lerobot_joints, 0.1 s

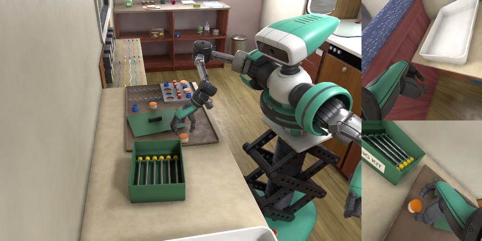R joints 117 49 -104 126 57 -81 92, 502 -114 61, 0 1 -100, 98 -18 -1, 49, tips 15 15 124, 23 79 125, 6 79 125, -10 41 66, -21 39 60. L joints -30 57 89 126 67 -105 30, 308 549 204, 0 0 -100, -78 -63 0, 4, tips 15 -33 124, 16 -61 125, 6 -43 74, -10 -40 66, -21 -39 60. Torso joints 154. Base. Camera 870 850 779, -29 -79 -54, -94 34 0
{"right_j1.pos": 116.5, "right_j2.pos": 48.7, "right_j3.pos": -103.5, "right_j4.pos": 126.0, "right_j5.pos": 57.1, "right_j6.pos": -80.7, "right_j7.pos": 92.2, "right_grip.pos": 51, "right_thumb_x.pos": 14.9, "right_thumb_y.pos": 14.7, "right_thumb_z.pos": 124.2, "right_index_x.pos": 23.5, "right_index_y.pos": 79.0, "right_index_z.pos": 124.9, "right_middle_x.pos": 6.3, "right_middle_y.pos": 78.6, "right_middle_z.pos": 125.1, "right_ring_x.pos": -10.1, "right_ring_y.pos": 40.5, "right_ring_z.pos": 66.4, "right_little_x.pos": -21.1, "right_little_y.pos": 39.0, "right_little_z.pos": 59.8, "left_j1.pos": -29.6, "left_j2.pos": 56.8, "left_j3.pos": 89.2, "left_j4.pos": 126.0, "left_j5.pos": 67.4, "left_j6.pos": -105.0, "left_j7.pos": 29.7, "left_grip.pos": 5, "left_thumb_x.pos": 15.0, "left_thumb_y.pos": -32.6, "left_thumb_z.pos": 124.3, "left_index_x.pos": 15.9, "left_index_y.pos": -60.7, "left_index_z.pos": 125.3, "left_middle_x.pos": 6.1, "left_middle_y.pos": -43.4, "left_middle_z.pos": 74.1, "left_ring_x.pos": -10.0, "left_ring_y.pos": -40.3, "left_ring_z.pos": 66.5, "left_little_x.pos": -21.1, "left_little_y.pos": -39.4, "left_little_z.pos": 59.5, "t1.pos": 154.4, "forward.pos": 0.0, "left.pos": 0.0, "turn_left.pos": 0.0}

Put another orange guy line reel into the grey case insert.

{"right_j1.pos": 114.6, "right_j2.pos": 48.5, "right_j3.pos": -104.6, "right_j4.pos": 125.9, "right_j5.pos": 54.6, "right_j6.pos": -79.9, "right_j7.pos": 93.3, "right_grip.pos": 45, "right_thumb_x.pos": 14.9, "right_thumb_y.pos": 18.7, "right_thumb_z.pos": 124.2, "right_index_x.pos": 23.5, "right_index_y.pos": 76.0, "right_index_z.pos": 124.9, "right_middle_x.pos": 6.3, "right_middle_y.pos": 75.1, "right_middle_z.pos": 125.1, "right_ring_x.pos": -10.1, "right_ring_y.pos": 40.5, "right_ring_z.pos": 65.9, "right_little_x.pos": -20.7, "right_little_y.pos": 39.0, "right_little_z.pos": 60.0, "left_j1.pos": -29.6, "left_j2.pos": 56.8, "left_j3.pos": 89.3, "left_j4.pos": 126.0, "left_j5.pos": 67.4, "left_j6.pos": -105.1, "left_j7.pos": 29.7, "left_grip.pos": 4, "left_thumb_x.pos": 15.5, "left_thumb_y.pos": -33.3, "left_thumb_z.pos": 124.3, "left_index_x.pos": 15.8, "left_index_y.pos": -60.6, "left_index_z.pos": 125.2, "left_middle_x.pos": 6.1, "left_middle_y.pos": -43.5, "left_middle_z.pos": 74.2, "left_ring_x.pos": -10.1, "left_ring_y.pos": -40.3, "left_ring_z.pos": 66.4, "left_little_x.pos": -20.7, "left_little_y.pos": -39.4, "left_little_z.pos": 59.7, "t1.pos": 154.3, "forward.pos": 0.0, "left.pos": 0.1, "turn_left.pos": 0.0}
